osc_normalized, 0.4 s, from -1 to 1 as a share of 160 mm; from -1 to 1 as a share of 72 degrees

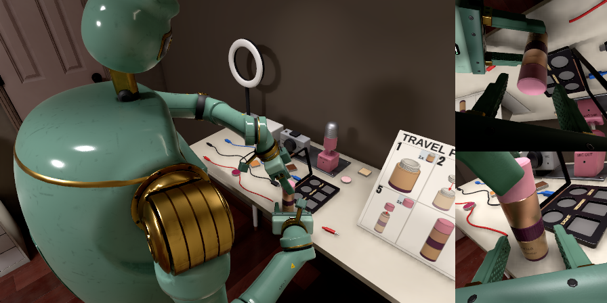R 443 10 31, 52 81 -27, 84 -54 -1, 60. L 447 20 120, 38 -22 -90, 50 87 0, 60. Base. Camera 7 -514 704, 35 75 -56, 87 -48 -9

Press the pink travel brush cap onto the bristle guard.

[-0.172, -0.269, 0.309, -0.001, 0.002, -0.001, -0.08, -0.162, 0.096, 0.468, 0.000, 0.000, 0.000, -0.09, 0.000, 0.000, 0.000]
